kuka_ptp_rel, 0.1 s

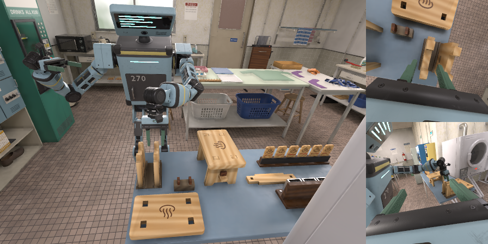R joints 27 45 41 119 -48 88 -35, 332 -346 431, 28 96 -7, 96 -28 5, 110. L joints 91 8 -60 62 -129 93 44, 647 79 187, 26 0 -97, 0 -100 0, 50. Torso joints 471. Base. Camera 1284 122 676, -85 10 -51, 9 100 4

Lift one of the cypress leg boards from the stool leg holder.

L: PTP_REL {A1 -0.56, A2 -0.72, A3 -0.62, A4 -2.16, A5 -0.47, A6 -1.76, A7 -0.77}
L: GRIP(41.9)
